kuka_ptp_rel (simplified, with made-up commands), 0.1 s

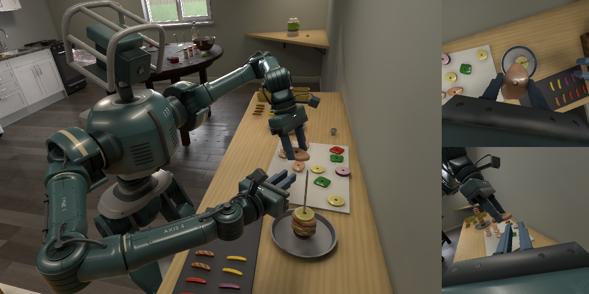R joints 83 34 -88 91 -7 23 -89, 529 64 282, 16 99 -3, 99 -16 -1, 14. L joints 120 48 -103 106 -83 81 47, 495 196 275, 34 -6 -94, -18 -98 0, 51. Torso joints 377. Base. Camera 764 -464 704, -56 67 -50, 80 60 -9

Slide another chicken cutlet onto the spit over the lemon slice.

R: PTP_REL {A1 -0.07, A2 0.00, A3 0.04, A4 -0.11, A5 0.02, A6 0.12, A7 -0.04}
L: PTP_REL {A1 -0.63, A2 -1.91, A3 0.10, A4 -2.06, A5 -0.06, A6 -0.30, A7 -0.15}
L: GRIP(49.5)
